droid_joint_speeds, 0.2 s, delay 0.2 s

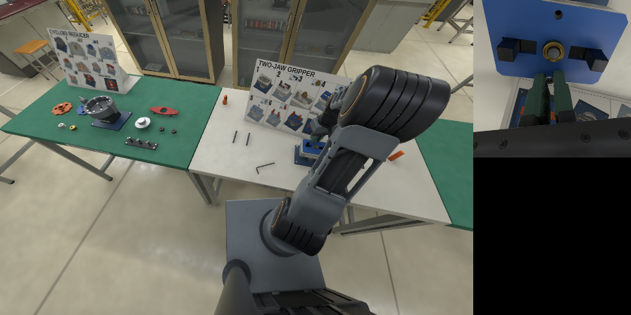R joints 30 22 111 0 46 -33, 425 -213 98, 1 -1 -100, -4 100 -1, 9. Torso joints 449. Base. Camera 7 163 661, 51 -3 -86, -5 -100 0

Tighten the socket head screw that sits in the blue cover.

[0.06, 0.00, 0.01, -0.03, 0.01, 2.17, 1.00, 0.000, 0.000, 0.000, 0.00]
